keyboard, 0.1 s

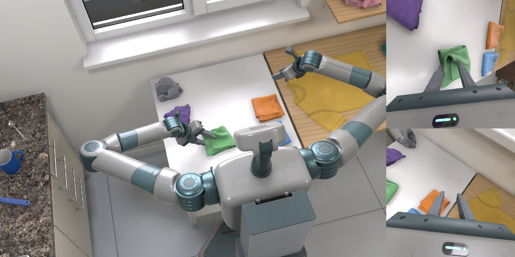R 261 1567 1231, -39 82 42, 74 0 68, 40. L -68 1720 992, 55 81 20, 76 -59 29, 45. Base. Camera 2536, -7 85 52, 100 8 0

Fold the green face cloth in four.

L> a1 r1
